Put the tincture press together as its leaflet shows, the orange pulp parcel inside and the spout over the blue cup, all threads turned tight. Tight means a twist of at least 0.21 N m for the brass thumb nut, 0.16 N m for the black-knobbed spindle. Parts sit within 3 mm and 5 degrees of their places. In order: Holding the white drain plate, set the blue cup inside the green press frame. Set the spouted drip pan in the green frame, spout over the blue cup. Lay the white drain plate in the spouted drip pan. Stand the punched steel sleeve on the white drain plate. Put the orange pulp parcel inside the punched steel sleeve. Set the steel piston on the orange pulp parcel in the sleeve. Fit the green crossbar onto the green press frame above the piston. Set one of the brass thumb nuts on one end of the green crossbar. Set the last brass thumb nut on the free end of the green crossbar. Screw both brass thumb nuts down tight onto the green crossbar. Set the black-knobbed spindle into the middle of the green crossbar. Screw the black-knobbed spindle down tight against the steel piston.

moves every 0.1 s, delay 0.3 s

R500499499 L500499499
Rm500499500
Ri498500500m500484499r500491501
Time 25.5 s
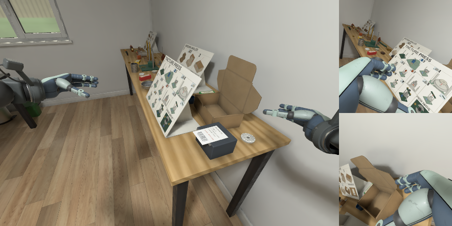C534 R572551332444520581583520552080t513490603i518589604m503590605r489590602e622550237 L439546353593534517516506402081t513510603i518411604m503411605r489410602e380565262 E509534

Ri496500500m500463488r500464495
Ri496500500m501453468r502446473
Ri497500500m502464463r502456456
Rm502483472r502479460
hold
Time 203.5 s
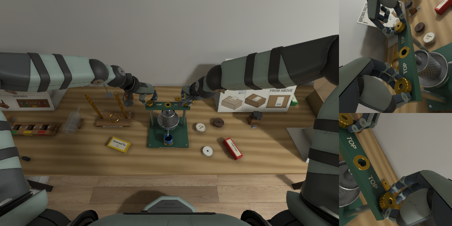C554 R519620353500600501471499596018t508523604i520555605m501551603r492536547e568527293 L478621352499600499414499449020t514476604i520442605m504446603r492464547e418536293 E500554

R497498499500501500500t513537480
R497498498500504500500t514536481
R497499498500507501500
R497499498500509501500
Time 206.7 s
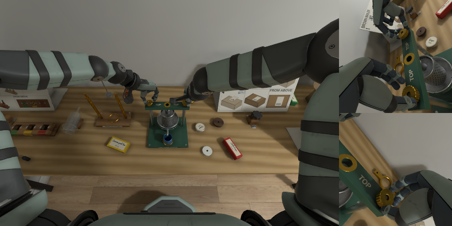C554 R521620354501600501498499600013t513525603i520556605m505544600r492536547e559526294 L479618353501600501413501451030t516491606i520448606m506449605r492467556e418535293 E500554

Rt513532483i498477490m500496498 Lt497484498
Rt511526488i496481493m500498499 Lt498488498i500497500m500496501
Rt504510497i496492498m500501500 Lt499492498i500493500m500493501
Rt499499500i496500500m500503501 Lt499495497i500490499m500490500
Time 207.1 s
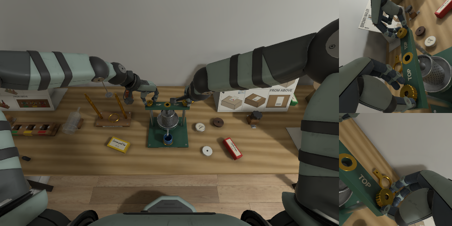C554 R521620354501600501498499600011t514525603i522556605m505543600r492536547e559526294 L479619353500600501413501451024t514485606i520448606m506449605r492467556e418535293 E500554

Rt500499500i499500500m500503501 Lt499499498i500489500m500489500
Rt501499500i499501500m500503501 Lt499505499i500489500m500489500
Rt502500500m500504502 Lt499507499
R496498498t502498500i499503500m500506502 Lt499508500
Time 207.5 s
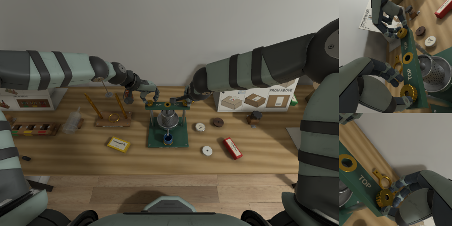C554 R521620354501600501498499600014t512523604i522557605m505542599r492536547e560526294 L480618353500600501413501451028t513481604i520441605m506441605r492467556e418535293 E500554

R498491498t502494500i500506500m500513504r500499502 Lt499507500
R500482498t502490500i500509500m501521504r500499504 Lt500503501
R502478498t502487500i500510500m501524504r500500505
R503481498t500492501i499507500m501514502r500499505
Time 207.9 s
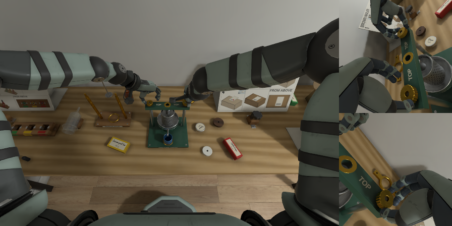C554 R520619353501600501498499600019t512520604i521559606m504546600r492536547e559526294 L480619353500600501413501451044t512489603i520432605m506432606r492467556e418535293 E500554

R502489498t499497501i499503500m500505501r500499504
R501496499i500499499r500499504
Ri500499500
hold
